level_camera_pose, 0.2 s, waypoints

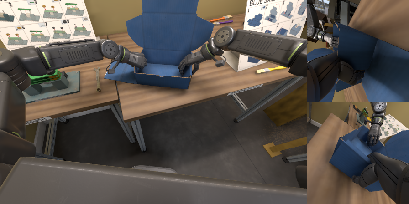R 163 429 433, 1 100 0, -98 1 21, 22, tips 12 28 103, 18 61 105, 3 62 105, -11 63 102, -23 62 92. L -61 439 493, 14 81 58, -97 0 24, 0, tips 14 -29 103, 18 -39 104, 4 -40 104, -11 -39 102, -23 -39 92. Base. Head 6 57. Camera 464, 0 84 54, 100 0 0
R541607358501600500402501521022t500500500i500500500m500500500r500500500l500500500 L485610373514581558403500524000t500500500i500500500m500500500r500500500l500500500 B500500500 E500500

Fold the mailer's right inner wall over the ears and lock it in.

R541608359500600500402500522007t504528486i500486496m500487496r500496499 L486611373515579560403500524000t501471485i497517491m500508495r501502499
